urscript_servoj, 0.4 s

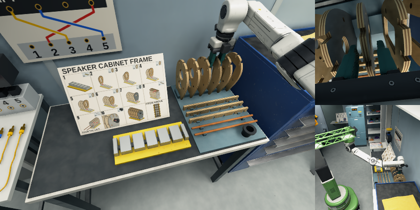R joints 72 71 -60 42 -125 95 -6, 759 -495 187, 0 0 -100, -51 -86 0, 36. Torso joints 446. Base. Head -44 50. Camera 498 141 626, 46 -45 -77, -69 -72 0
servoj([1.2506, 1.2377, -1.0385, 0.7340, -2.1812, 1.6507, -0.1017])
rq_move(159)
set_torso([0.446])
set_base([0.000, 0.000, 0.0000])
set_head([-0.7683, 0.8741])

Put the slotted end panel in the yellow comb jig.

servoj([1.2496, 1.2368, -1.0393, 0.7315, -2.1821, 1.6472, -0.1017])
rq_move(255)
